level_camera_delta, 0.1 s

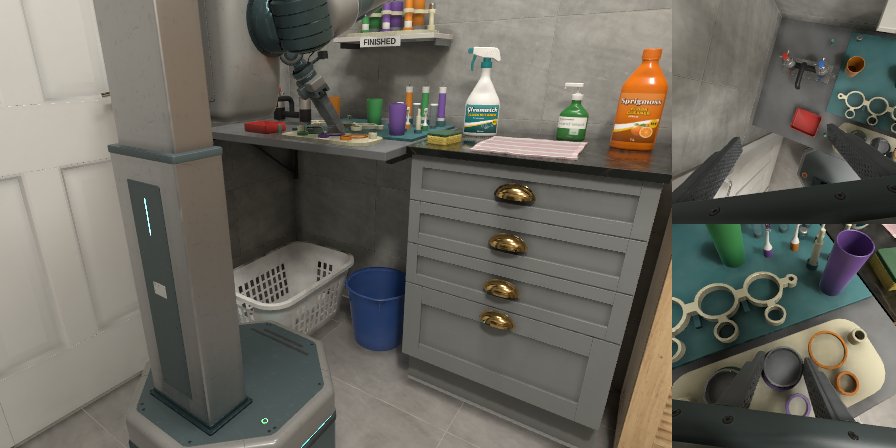R -4 179 1391, 48 85 21, 40 0 -91, 57. L -229 -241 1576, -21 95 24, 95 25 -16, 128. Base. Camera 1093, 0 35 94, 100 1 0

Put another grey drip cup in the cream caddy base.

R500507500500500500497 L500500500 B500500500
